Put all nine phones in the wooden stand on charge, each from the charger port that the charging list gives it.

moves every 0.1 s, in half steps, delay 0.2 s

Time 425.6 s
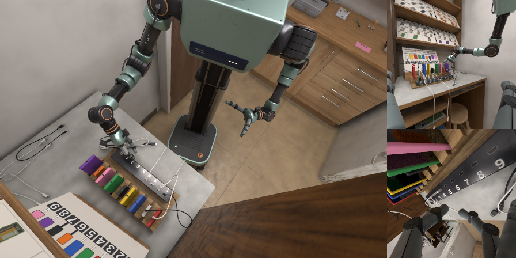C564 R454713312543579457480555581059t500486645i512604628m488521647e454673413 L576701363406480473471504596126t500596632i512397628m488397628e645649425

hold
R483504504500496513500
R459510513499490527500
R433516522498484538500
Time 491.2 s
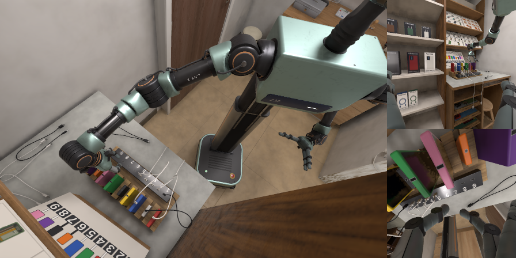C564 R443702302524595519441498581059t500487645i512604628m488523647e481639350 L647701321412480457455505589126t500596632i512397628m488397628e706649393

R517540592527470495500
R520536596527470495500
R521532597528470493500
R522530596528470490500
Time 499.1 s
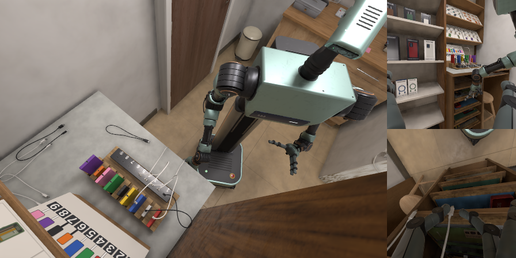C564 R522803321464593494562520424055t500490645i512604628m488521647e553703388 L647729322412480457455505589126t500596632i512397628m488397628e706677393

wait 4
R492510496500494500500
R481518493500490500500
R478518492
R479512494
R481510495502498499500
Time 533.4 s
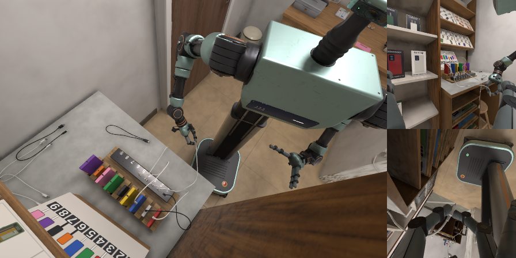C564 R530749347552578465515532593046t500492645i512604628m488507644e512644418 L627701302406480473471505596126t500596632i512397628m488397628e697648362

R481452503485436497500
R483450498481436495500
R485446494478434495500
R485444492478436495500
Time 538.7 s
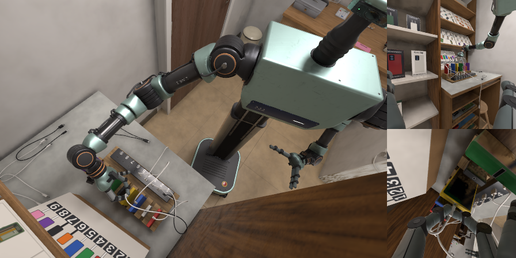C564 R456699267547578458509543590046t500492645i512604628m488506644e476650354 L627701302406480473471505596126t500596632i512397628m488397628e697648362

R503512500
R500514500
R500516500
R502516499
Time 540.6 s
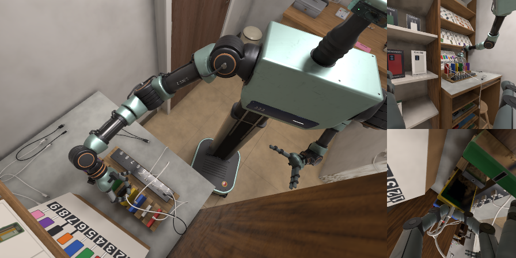C564 R456701267547578459509542590056t500484645i512604628m488511642e476651354 L627701302406480473471505596126t500596632i512397628m488397628e697648362

Rt500506501m500517504
Rm500519505
Rt500504500m500519504
Rm500518504
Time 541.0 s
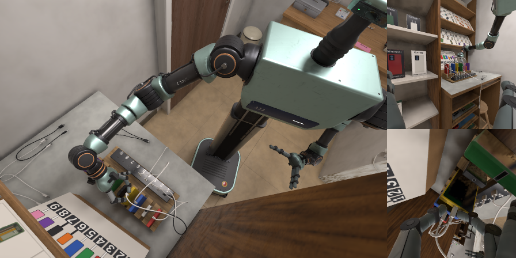C564 R456701267547578458509543590060t500484645i512604628m488518642e476651354 L627701302406480473471505596126t500596632i512397628m488397628e697648362

Rm500516504
Rm500513504
Rm500510504
Rm500508504
R498504504m500507504
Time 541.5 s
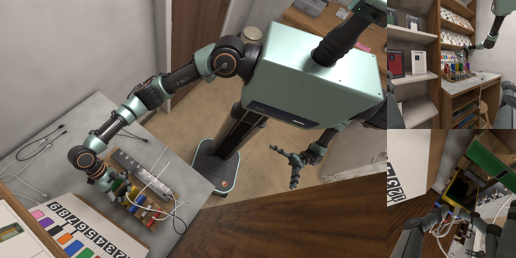C564 R456700267547578459509542590059t500486645i512604628m488521642e476650354 L627701302406480473471505596126t500596632i512397628m488397628e697648362

R492486509m500507504
R483460514m500509504
R477430516498498501500m500504502
R482410515494494502500m500498500
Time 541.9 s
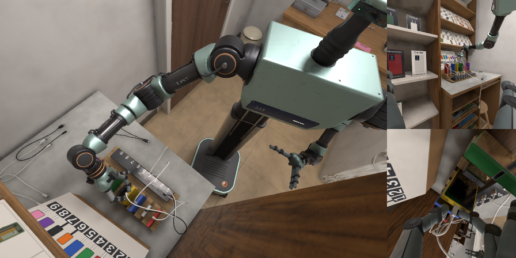C564 R455700267547578459509542590059t500486645i512604628m488521644e476650354 L627701302406480473471505596126t500596632i512397628m488397628e697648362

R503412497483480511500m500496500
R528428474471464521500
R542448457464456525500t500500501
R549460449462452526500
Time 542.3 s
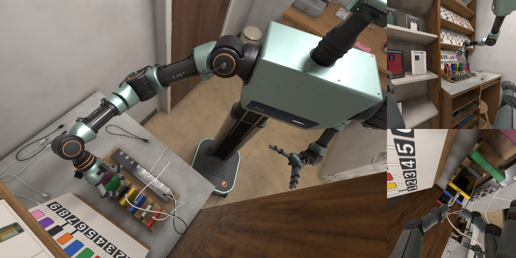C564 R452683269547577458501547588061t500486645i512604628m488525647e470642359 L627701302406480473471505596126t500596632i512397628m488397628e697648362

R553468451461452528500
R553468454461454528500
R557464456459454529500
R561462457459454529500
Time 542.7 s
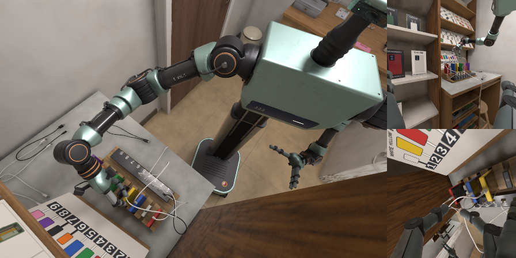C564 R461673259547575453462565566060t500486646i512604628m488524647e471644355 L627701302406480473471505596126t500596632i512397628m488397628e697648362

R566464461459454526500
R573466460458454525500
R580468459457456523500
R583474465460460518500
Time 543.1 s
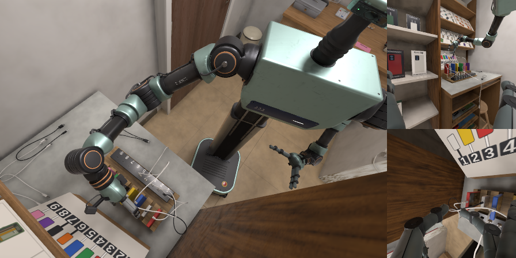C564 R474666249549570448431568525060t500486646i512604628m488524647e475648350 L627701302406480473471505596126t500596632i512397628m488397628e697648362

R570480475467470514500
R550486485476480509500
R526492494487488503500
R510496500
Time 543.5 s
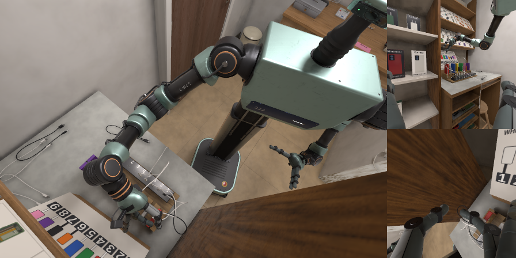C564 R489661242555562444420559488060t500486646i512604628m488524647e481654344 L627701302406480473471505596126t500596632i512397628m488397628e697648362

R501498502
hold
hold
hold
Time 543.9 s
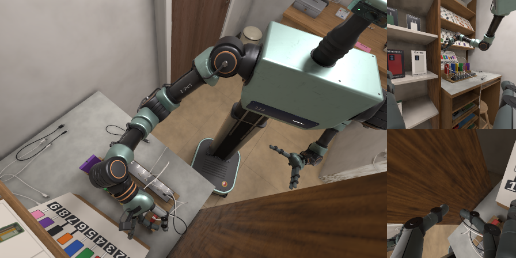C564 R494659240557559443420556477060t500486646i512604628m488524647e483656343 L627701302406480473471505596126t500596632i512397628m488397628e697648362

hold
R503500503
hold
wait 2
B499498500
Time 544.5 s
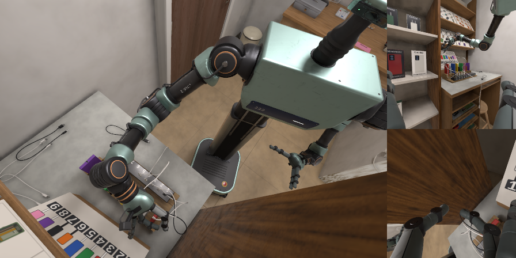C564 R494660240557559443420556478060t500486646i512604628m488524647e483656343 L627701302406480473471505596126t500596632i512397628m488397628e697648362

B497491500
B494482500
B490473500
B486464500
B483456500
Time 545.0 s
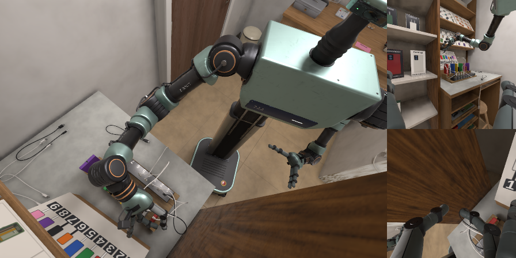C564 R493660241557560444420556478060t500486646i512604628m488524647e480656345 L626701303406480473471504596126t500596632i512397628m488397628e694648364

B482450500
B480443500
R498498501 B478440500
B476437499
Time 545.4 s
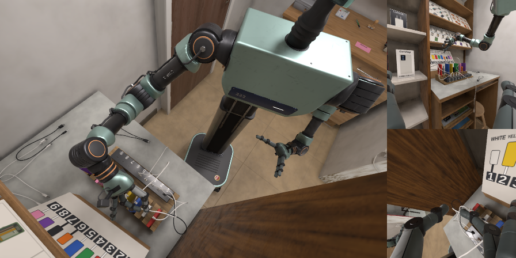C564 R476660255557559443420556478060t500486646i512604628m488524647e465656358 L609701317406480473471505596126t500596632i512397628m488397628e679648377

B476437499
B477437500
B477437500
B478440500
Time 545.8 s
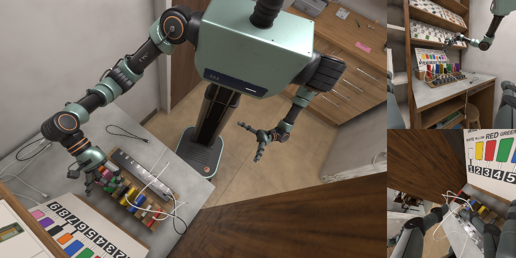C564 R453660273557559443420556478060t500486646i512604628m488524647e442656376 L586701334406480473471505596126t500596632i512397628m488397628e656648395

B480446500
B483452500
B485458500
B488467500
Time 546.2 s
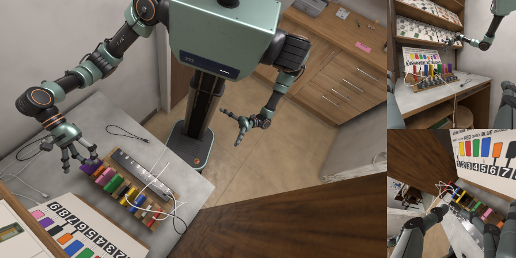C564 R431660291557559443420556478060t500486646i512604628m488524647e421656393 L564701352406480473471505596126t500596632i512397628m488397628e635648412

B490475500
B494484500
B498493500
hold
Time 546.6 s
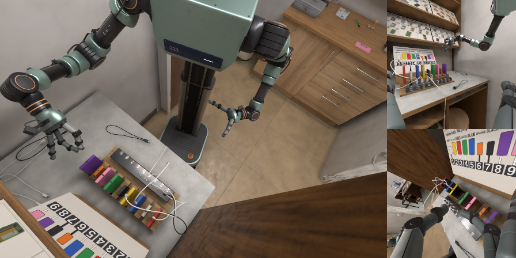C564 R418660301557559443420556478060t500486646i512604628m488524647e408656404 L551701363406480473471505596126t500596632i512397628m488397628e622648422

hold
R511516507496488508500
R517538520490472516500
R523556531484458521500
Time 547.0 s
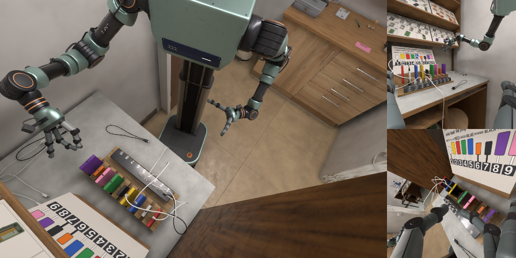C564 R418660302557559443420556478060t500486646i512604628m488524647e407656405 L550701363406480473471505596126t500596632i512397628m488397628e621648423

R529570538481446527500
R537580542476440528500
R540582542474438525500
R541584544473438520500
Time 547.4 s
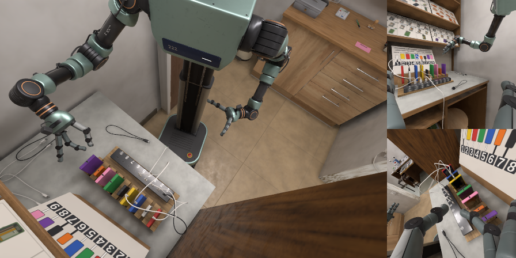C564 R423671308563563455423540449060t500486646i512604628m488524647e411660405 L550701363406480473471505596126t500596632i512397628m488397628e620648423

R541586546473438517500
R541590549473442512500
R541590549475444508500
R542588551475450505500
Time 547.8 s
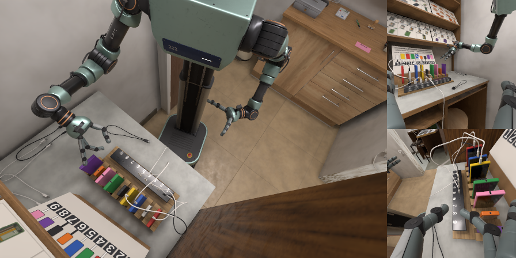C564 R431688316569566470447518417060t500486646i512604628m488524647e419666407 L550701363406480473471505596126t500596632i512397628m488397628e620648424

R543590552476452502500
R543586552479458499500
R545584551480464498500
R545588548482468497500
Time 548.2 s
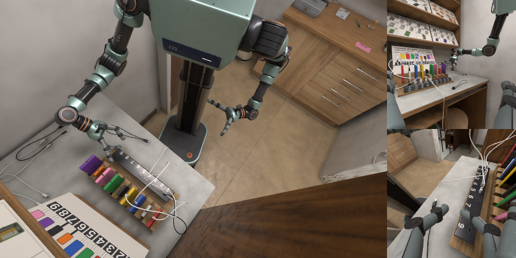C564 R441711329575565488488496401060t500486646i512604628m488524647e428671409 L550701363406480473471505596126t500596632i512397628m488397628e620648424

R543582542486474496500
R536566530493482498500
R524548516496490501500
R512526505
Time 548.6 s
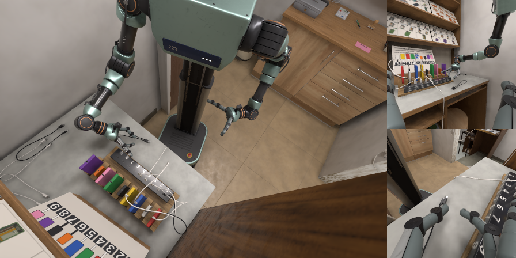C564 R450727338578562498510484402060t500486646i512604628m488524647e436675410 L550701363406480473471505596126t500596632i512397628m488397628e620648424

hold
hold
hold
hold
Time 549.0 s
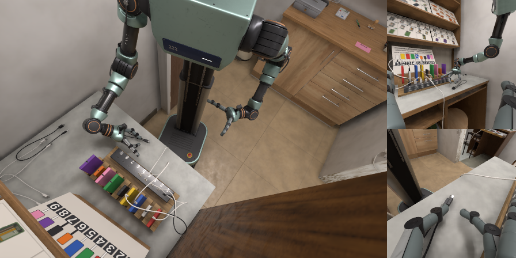C564 R454736341578562501516481403060t500486646i512604628m488524647e440676409 L550701363406480473471505596126t500596632i512397628m488397628e620648424

hold
R497498500
R496498501
hold
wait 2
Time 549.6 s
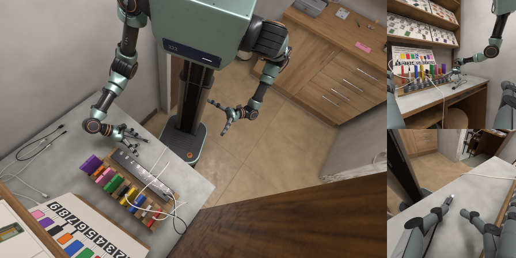C564 R454736341578562501516481403060t500486646i512604628m488524647e439676409 L550701363406480473471505596126t500596632i512397628m488397628e620648424

Rt500501500m500496500
hold
hold
hold
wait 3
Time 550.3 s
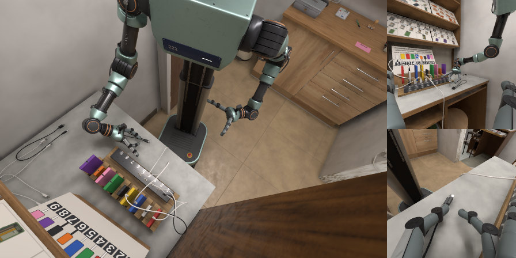C564 R454736341578562501516481403057t500487646i512604628m488520647e439675409 L550701363406480473471505596126t500596632i512397628m488397628e620648424

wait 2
R517504504498500494500
R532508510495500491500
R537512511495500491500
R532512507495502491500
R519516505
R511520504
